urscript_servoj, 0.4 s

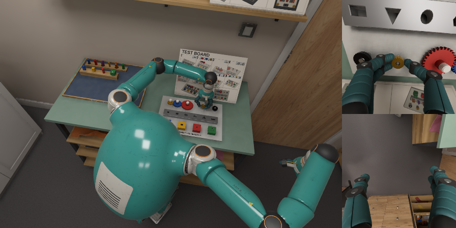R joints 104 141 -69 109 115 -99 -30, 271 -555 1013, 0 0 -100, 89 46 0, 126, tips 0 -75 146, 12 74 147, -12 74 147. L joints 115 35 -74 85 -89 90 -166, 518 -20 844, 0 0 -100, -49 87 0, 22, tips 0 19 145, 12 -18 146, -12 -21 147. Torso joints 372. Base. Camera -279 -306 1824, 50 33 -80, 60 -80 5
servoj([1.8213, 2.4540, -1.2121, 1.8998, 2.0130, -1.7216, -0.5220]) # right
rq_move(0) # right
set_thumb([0.000, -0.075, 0.146]) # right
set_index([0.012, 0.074, 0.147]) # right
set_middle([-0.012, 0.074, 0.147]) # right
servoj([1.9994, 0.6074, -1.2977, 1.4801, -1.5519, 1.5693, -2.8914]) # left
rq_move(211) # left
set_thumb([0.000, 0.019, 0.145]) # left
set_index([0.012, -0.018, 0.146]) # left
set_middle([-0.012, -0.021, 0.147]) # left
set_torso([0.372])
set_base([0.000, 0.000, 0.0000])

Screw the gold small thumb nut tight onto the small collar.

servoj([2.0133, 0.6042, -1.3159, 1.4714, -1.5401, 1.5549, -2.2841]) # left
rq_move(200) # left
set_thumb([0.000, 0.022, 0.145]) # left
set_index([0.012, -0.021, 0.146]) # left
set_middle([-0.012, -0.023, 0.147]) # left
set_base([0.000, 0.000, 0.0001])
